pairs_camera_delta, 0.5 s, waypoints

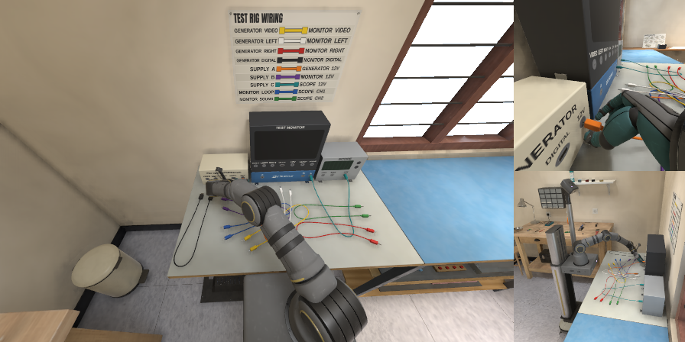R -75 51 895, -2 -3 100, 100 -1 2, 15, tips 13 20 105, 13 59 105, 5 37 61. Base. Head -3 45. Camera 718, 0 -71 -71

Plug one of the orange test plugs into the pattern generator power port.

position x=+1 y=+2 z=-3 rotation rx=+0.5 ry=+0.0 rz=+0.0 grip=-7 thumb thumb_x=+0 thumb_y=+5 thumb_z=+0 index index_x=+0 index_y=-4 index_z=+0 middle middle_x=+0 middle_y=+0 middle_z=+2 | base forward=+0 left=+0 turn_left=+0.0 | head pan=-0.1 tilt=+0.0
